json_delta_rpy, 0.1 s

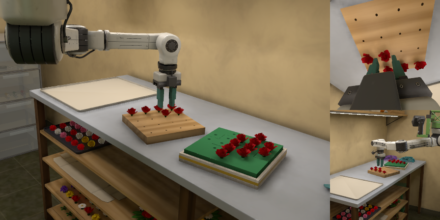R 858 110 84, 0 0 -100, -96 28 0, 38. Base. Camera 9 -755 484, 66 67 -33, 73 -69 4

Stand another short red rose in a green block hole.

{"arm": {"position": {"x": 0.8, "y": -0.3, "z": -8.5}}}
